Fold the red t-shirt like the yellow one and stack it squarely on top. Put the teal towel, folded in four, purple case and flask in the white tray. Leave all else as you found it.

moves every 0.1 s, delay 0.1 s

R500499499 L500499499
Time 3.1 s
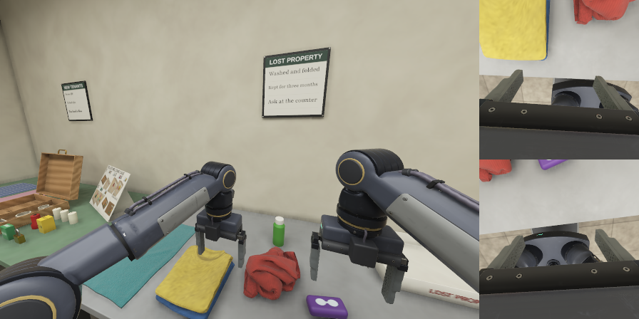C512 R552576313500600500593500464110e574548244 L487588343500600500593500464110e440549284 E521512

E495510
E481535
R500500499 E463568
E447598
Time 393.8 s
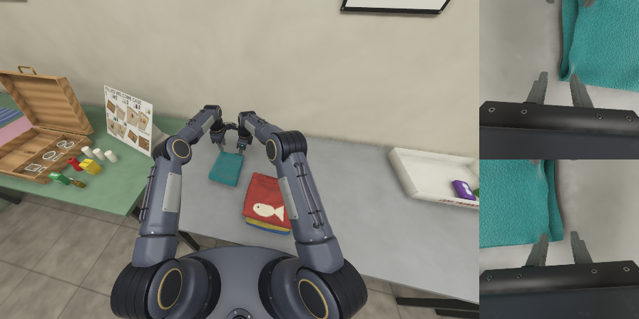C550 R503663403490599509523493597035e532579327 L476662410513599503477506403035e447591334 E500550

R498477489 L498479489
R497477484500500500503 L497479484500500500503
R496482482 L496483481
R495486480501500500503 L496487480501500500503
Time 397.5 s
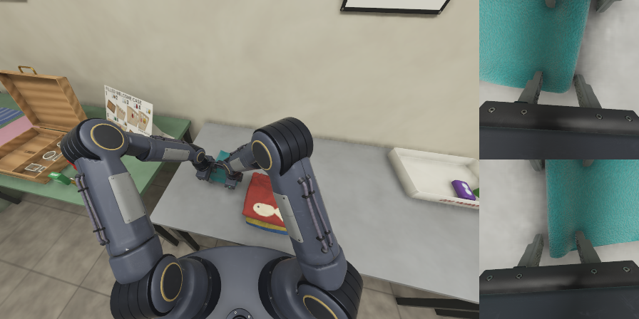C550 R490675357491597524523479595050e520555304 L466675367519597517477521405050e422562313 E500550

hold
L501501499
hold
hold
R501501499500500500494 L501501499500500500494
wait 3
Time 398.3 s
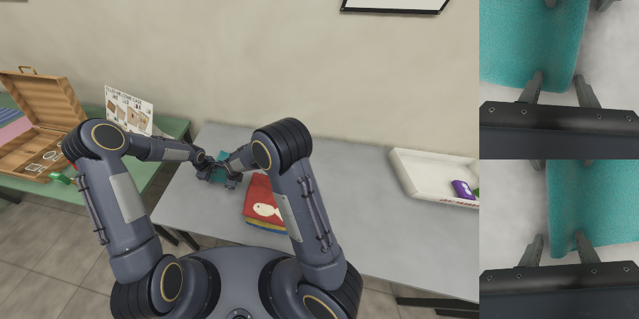C550 R490675358491597524523479595050e520555304 L466675367519597517477521405049e422562313 E500550

hold
L501501499499500500497
hold
L500501498
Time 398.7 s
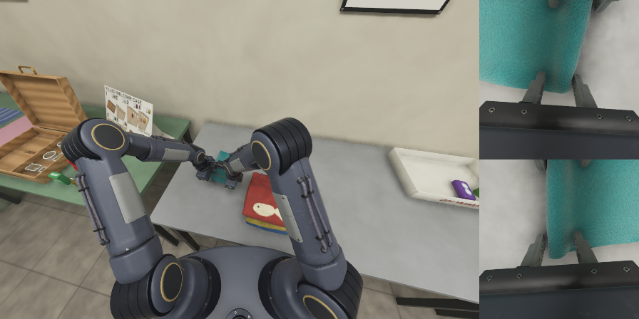C550 R490675358491597524523479595044e519555304 L466675367519597517477521405042e422562313 E500550

R501501500499500500494 L500501499500500500496
R501502501 L501502500
R502502502500500499493 L501503501499500501492
R502502503 L502502502
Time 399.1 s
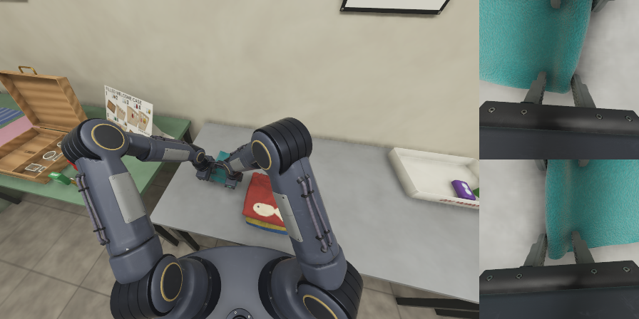C550 R490675358491597524523479595033e519555304 L466675367519597518477522405034e422562313 E500550

R502502502499500500493 L501502502499500500493
R502501502 L502502503
R502502502499500500492 L501502503500500500490
R502502503 L501502503
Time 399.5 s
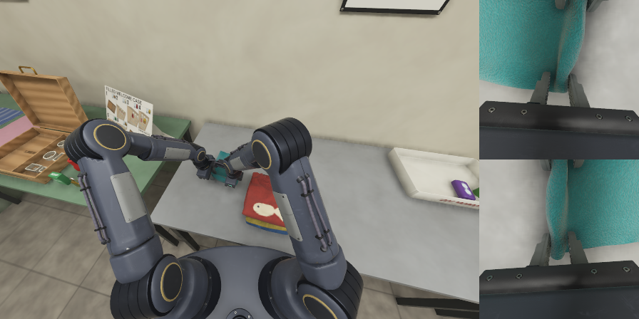C550 R490675360491597524523479595022e520555305 L466675369519597517477521405023e422563314 E500550

R502502503500500500490 L501502502499500500490
R502502503 L501501503
R503502503499500499492 L501502503500500501491
R503502502 L501502503500500501500
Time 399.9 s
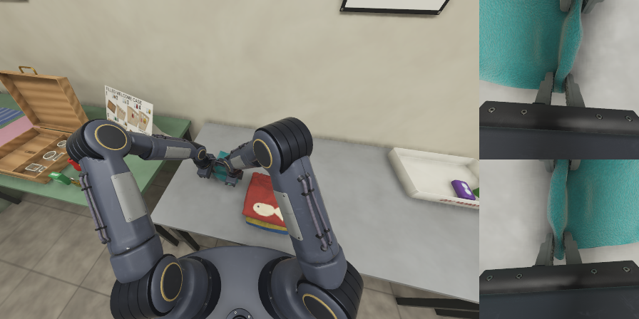C550 R490674361490597524523478595012e521556306 L467674370519597517477521405016e422563315 E500550

R504503500499500499495 L500502502500500500492
R503503499500500500495 L500502501500500500492
R503504499500500500495 L499503500500500500492
hold
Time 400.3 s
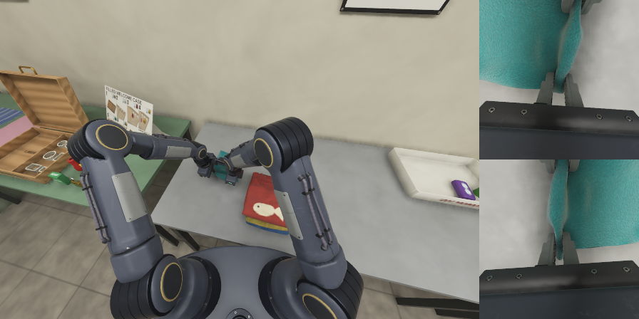C550 R490674362490597524523479595010e521556306 L467674371519597517477522405015e422564315 E500550

hold
hold
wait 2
R504501499499500498500 L499501500499499501500
R504499499 L499498500
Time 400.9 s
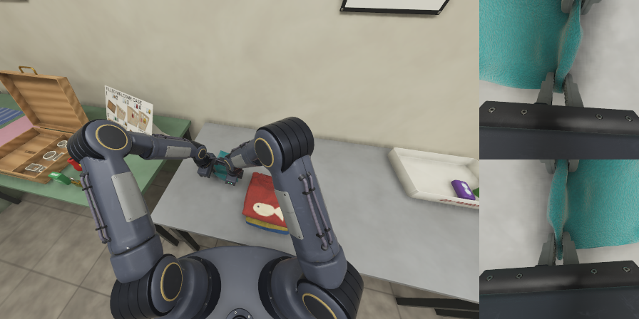C550 R490674362490597524523479595010e521556306 L467674371519597517477521405015e422564315 E500550

R504494500498500499500 L499493500498500502500
R504488500497500499500 L499487501498500502500
R504482501497500499500e506493497 L500482502498499502500
R503480501497500499500e506493496 L500479502497499501500
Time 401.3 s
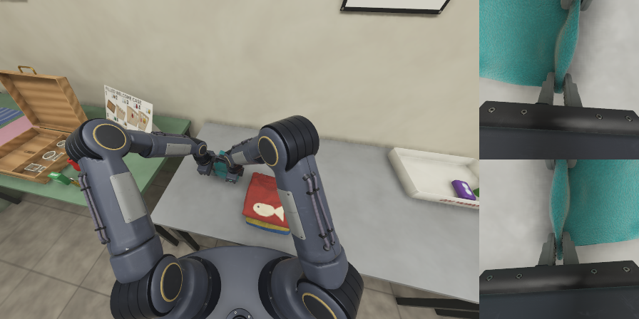C550 R491669362491597521523482596010e523554305 L467669371518597514477518404013e422562313 E500550

R503478502497500500500e509493497 L500477502497500501500
R503479504497500500500 L500477503497500501500
R503478504497500500500 L501477505497500501500
R502479504497500501500 L500478505497500501500
